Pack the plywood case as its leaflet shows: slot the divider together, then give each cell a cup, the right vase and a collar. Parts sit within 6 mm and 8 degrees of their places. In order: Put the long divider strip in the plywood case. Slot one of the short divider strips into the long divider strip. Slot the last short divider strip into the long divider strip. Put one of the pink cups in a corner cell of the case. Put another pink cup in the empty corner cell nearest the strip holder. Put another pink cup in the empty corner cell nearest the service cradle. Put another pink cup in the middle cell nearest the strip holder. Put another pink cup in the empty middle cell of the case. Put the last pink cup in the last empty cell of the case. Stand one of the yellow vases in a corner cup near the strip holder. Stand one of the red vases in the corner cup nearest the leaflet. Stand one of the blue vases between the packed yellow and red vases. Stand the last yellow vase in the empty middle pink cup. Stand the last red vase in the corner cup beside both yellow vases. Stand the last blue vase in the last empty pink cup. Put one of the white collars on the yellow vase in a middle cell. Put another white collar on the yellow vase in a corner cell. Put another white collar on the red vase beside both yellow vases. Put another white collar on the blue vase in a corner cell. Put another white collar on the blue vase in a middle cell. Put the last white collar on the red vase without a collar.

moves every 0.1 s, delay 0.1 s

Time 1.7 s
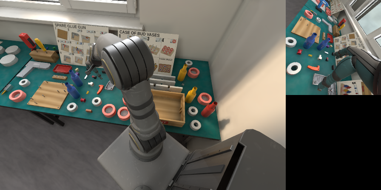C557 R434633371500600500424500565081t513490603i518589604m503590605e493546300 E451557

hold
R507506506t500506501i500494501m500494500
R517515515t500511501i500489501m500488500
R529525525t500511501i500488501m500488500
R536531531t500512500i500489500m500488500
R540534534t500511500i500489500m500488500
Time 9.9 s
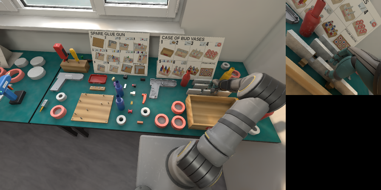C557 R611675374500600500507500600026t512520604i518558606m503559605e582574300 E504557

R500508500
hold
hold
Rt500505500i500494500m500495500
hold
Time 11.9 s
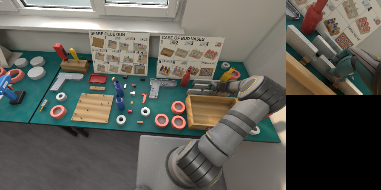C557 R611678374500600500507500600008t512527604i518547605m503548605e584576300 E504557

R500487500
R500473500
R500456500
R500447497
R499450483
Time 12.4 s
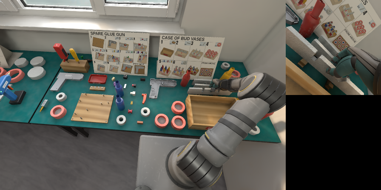C557 R612668374500600500507500600008t512527604i518547605m503548605e578568299 E504557

R497459466
R496472449
R496481439
R495487434e483473462
R495492434
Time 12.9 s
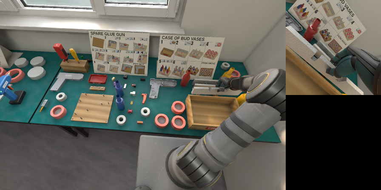C557 R610653357500600501508499600008t512527604i518547605m503548605e571554284 E504557

R495504445
R496516459
R498517476
R499511489
hold
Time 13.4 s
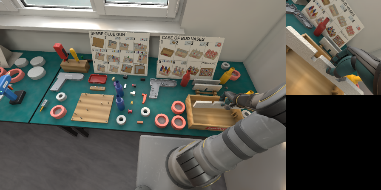C557 R609656338500600500507500600008t512527604i518547605m503548605e570551277 E504557

R500501500499500500500
R500500500
hold
R500500501
R500504501500501499500
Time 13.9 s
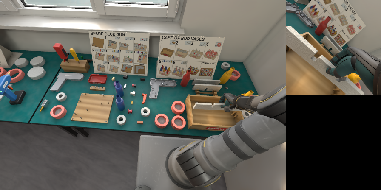C557 R609656337500600500507500600008t512527604i518547605m503548605e570551277 E504557

R500507502500503498500
R499510501
R499510501
R498510500
R497509500
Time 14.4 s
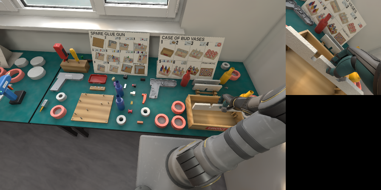C557 R609660337502600500510500600008t512527604i518547605m503548605e572553278 E504557

R498509500i499491497m500498500
R499509501
R502510501500500503500
R503511501500500505500
R503508500
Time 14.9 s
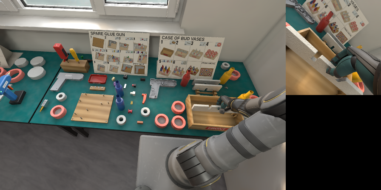C557 R608664337499600500510500599008t512527604i517547606m503548606e575555279 E504557

hold
hold
hold
R500501500502501499500
R500503500503501498500
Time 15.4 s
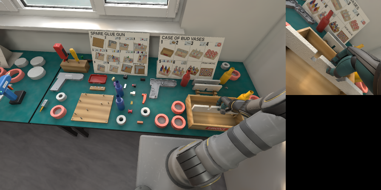C557 R609666337498600500510500599008t512527604i517547605m503548606e576556279 E504557

R500505500503501498500
R500507500
R500507500
R500507500
R500505500
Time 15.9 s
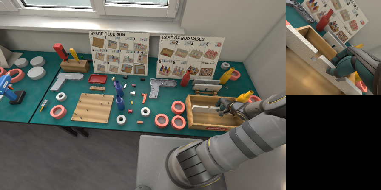C557 R609668337499600503511497599008t512527604i517547605m503548606e579557279 E504557

hold
hold
hold
R499497501500500499500
R499493501500500497500
R499490501500500496500
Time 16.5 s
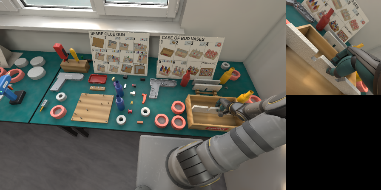C557 R609668337501600503511497599008t512527604i517547605m503548606e578557279 E504557

R499490500500500495500
hold
R499497501
hold
Rt503510497i500491496
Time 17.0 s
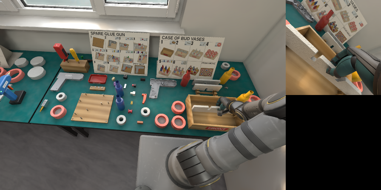C557 R609666337505600503511497599008t512527604i517547605m503548606e576555278 E504557

hold
R500500500
R501502500500501501500
R501505500500501503500
R501509500
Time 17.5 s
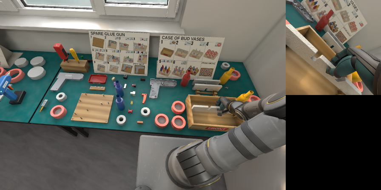C557 R609666337504600503512497599008t512527604i518546605m503548606e577555278 E504557

R501510500
R500507500
hold
hold
hold
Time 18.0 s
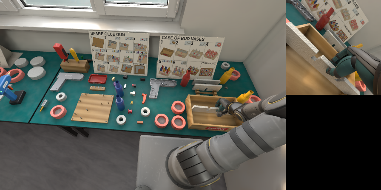C557 R609669337502600503512497599008t512527604i517546605m503548606e578557279 E504557

R499497501499500499500
R499494501498500498500
R499491502497500497500
R499491502496500496500
R499493502
R499496501498500498500
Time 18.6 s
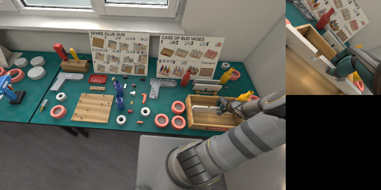C557 R609666337506600499512500599008t512527604i517546605m503548606e575555279 E504557

hold
R500500500499500500500
hold
hold
hold
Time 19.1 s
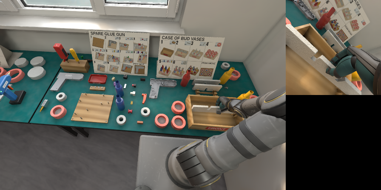C557 R608666337507600498512501599008t512527604i518546605m503548605e575554279 E504557

R501499500501500502500
R502499500502499504500
R502499500502499504500
hold
hold
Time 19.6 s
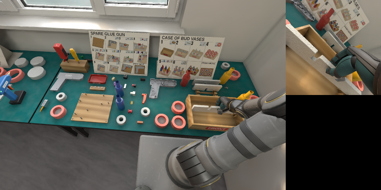C557 R609665337503600500511500599008t512527604i518546605m503548605e576555279 E504557

hold
R500504500500501501500
R500507500
R500509500
R500509501
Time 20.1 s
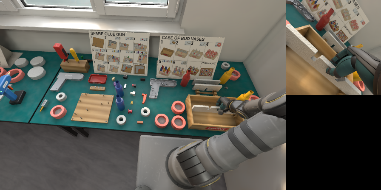C557 R609667337502600500512500599008t512527604i518546605m503548605e577556279 E504557

R500506501
hold
R500501500
hold
R500500500499500500500
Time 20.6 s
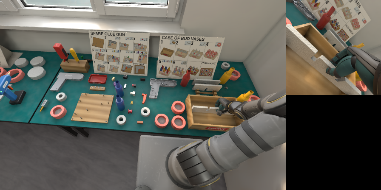C557 R609669337502600500512500599008t512527604i518546605m503548605e578557279 E504557

hold
hold
hold
R500506501
R500512501e511507499
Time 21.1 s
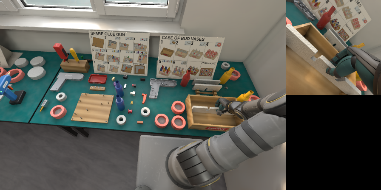C557 R609669337502600499512501599008t512527604i518546605m503548605e578557280 E504557

R500516500500500499500
R500517500
R500515500
R500513500
R500508500
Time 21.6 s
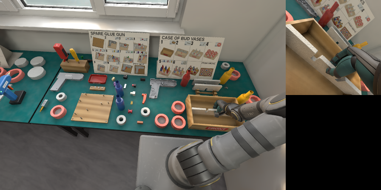C557 R609676337503600499512500599008t512527604i518546605m503548605e583561281 E504557

hold
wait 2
Rt501505499i500496499
Rt501500500i500499500m500499500
Rt500499500i500501500m500501500
Rt500499500i500502500m500502500
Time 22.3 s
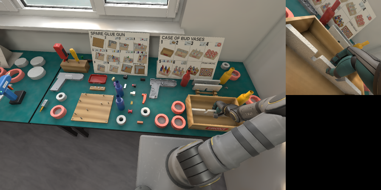C557 R609677337503600499512500599009t512525605i518547605m503548606e584562281 E504557

Rt500498500i500502500m500503500
Rt500497500i500503500m500504500
Rt500495500i500508500m500508500
Rt501497500
Rt501499500i500506500
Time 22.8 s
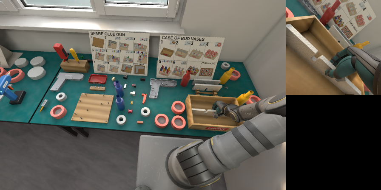C557 R609677337503600499512500599022t512521605i518554605m503556606e584562281 E504557

Rm500501500
hold
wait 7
R500492501
R500482501t500499500i500502500m500502500
R501468503
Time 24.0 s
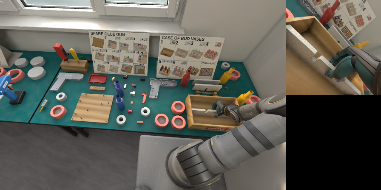C557 R609675338503600499512500599023t513521605i518557605m503557606e582560280 E504557

R502459507501499501500
R505465524
R508478542500498501500
R511490556
R512495562500499501500
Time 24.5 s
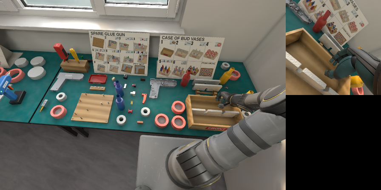C557 R611663349502600500510500600026t513520605i518559605m503559606e576557284 E504557

R512495563500499501500
R512496563
R512496563501499500500
R511499560501499500500
R509509549
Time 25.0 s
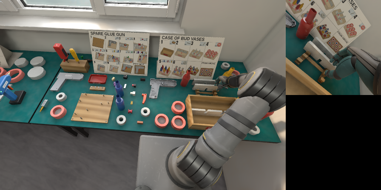C557 R616661376501600500508500600026t513520605i518559605m503559606e576568301 E504557

R507519535501499501500
R504519520
hold
hold
hold
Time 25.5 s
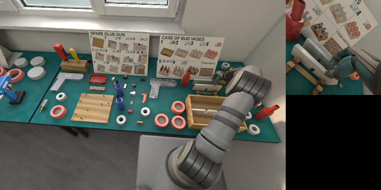C557 R617667385500600500507500600026t513520605i518559605m503559606e577578307 E504557

hold
hold
hold
R501499500
hold
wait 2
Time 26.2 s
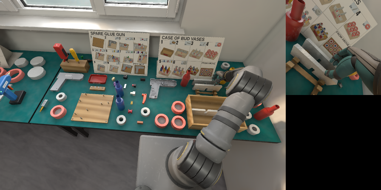C557 R618667385500600501507500600026t513520605i518559605m503559606e578578307 E504557

R500509500
R500518501
R500524501
R500522501
R499519500
R500516500
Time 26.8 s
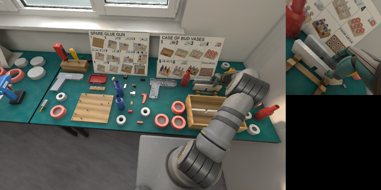C557 R618674385500600500507500600026t513520605i518559605m503559606e580583308 E504557

R500511500
R500505500
hold
Rt500504500i500497500m500497500
Rt500506500i500495500m500494500
